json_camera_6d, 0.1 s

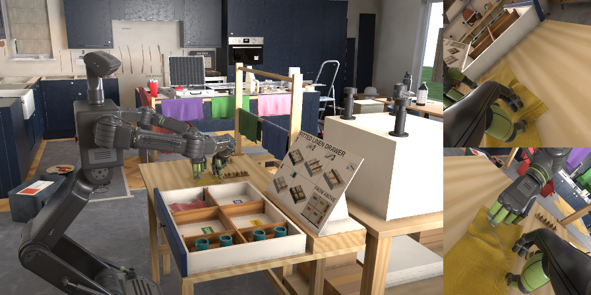R -18 133 1928, 0 96 30, -31 -28 91, 40, tips 15 20 125, 24 75 125, 6 75 126, -10 40 66, -22 39 59. L -134 145 2004, 0 96 27, -27 -26 93, 22, tips 16 -29 124, 24 -67 125, 6 -66 125, -10 -40 66, -22 -39 59. Base. Camera 717, 0 -96 -28
{"right": {"position": [-0.018, 0.133, 1.928], "rotation": [-0.951, 0.089, -0.296, -0.309, -0.282, 0.908], "gripper": 0.040, "thumb": [0.015, 0.020, 0.125], "index": [0.024, 0.075, 0.125], "middle": [0.006, 0.075, 0.126], "ring": [-0.010, 0.040, 0.066], "little": [-0.022, 0.039, 0.059]}, "left": {"position": [-0.134, 0.145, 2.004], "rotation": [-0.964, 0.072, -0.257, -0.267, -0.256, 0.929], "gripper": 0.022, "thumb": [0.016, -0.029, 0.124], "index": [0.024, -0.067, 0.125], "middle": [0.006, -0.066, 0.125], "ring": [-0.010, -0.040, 0.066], "little": [-0.022, -0.039, 0.059]}, "base": [0.000, 0.000, 0.000]}

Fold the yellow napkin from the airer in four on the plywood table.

{"right": {"position": [-0.018, 0.133, 1.929], "rotation": [-0.951, 0.089, -0.296, -0.309, -0.282, 0.908], "gripper": 0.040, "thumb": [0.015, 0.019, 0.125], "index": [0.024, 0.074, 0.126], "middle": [0.006, 0.075, 0.126], "ring": [-0.010, 0.040, 0.065], "little": [-0.021, 0.039, 0.059]}, "left": {"position": [-0.130, 0.145, 2.014], "rotation": [-0.975, 0.059, -0.216, -0.224, -0.258, 0.940], "gripper": 0.026, "thumb": [0.015, -0.025, 0.124], "index": [0.024, -0.067, 0.125], "middle": [0.006, -0.066, 0.125], "ring": [-0.010, -0.041, 0.066], "little": [-0.022, -0.039, 0.059]}, "base": [0.000, 0.000, 0.000]}
